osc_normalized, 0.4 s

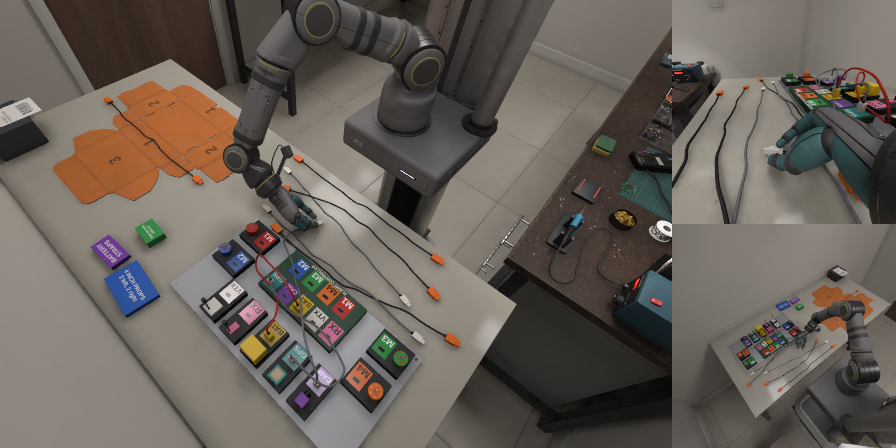R 400 16 20, -55 43 -71, 58 81 5, 5, tips 12 27 105, 13 52 105, 6 37 63. Base. Camera 747 357 696, -45 -36 -82, -67 74 5

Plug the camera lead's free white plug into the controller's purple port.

[0.000, 0.007, -0.061, -0.003, -0.003, 0.001, 0.87, 0.002, 0.013, -0.002, 0.000, 0.000, 0.000, 0.000, 0.000, 0.000, 0.000, 0.000, 0.000]
